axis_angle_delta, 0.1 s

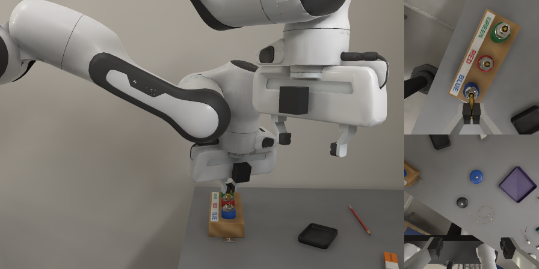R 632 -227 271, 0 0 -100, 0 -100 0, 80. L 727 47 107, 7 25 -97, 96 -27 0, 3. Camera 186 -541 381, 61 77 -19, 79 -62 0

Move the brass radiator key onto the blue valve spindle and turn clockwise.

right position: 0.0 0.0 0.0
left position: -0.1 -0.3 0.0; rotation: 0.82 0.57 -0.03 0.2; gripper: 0.0
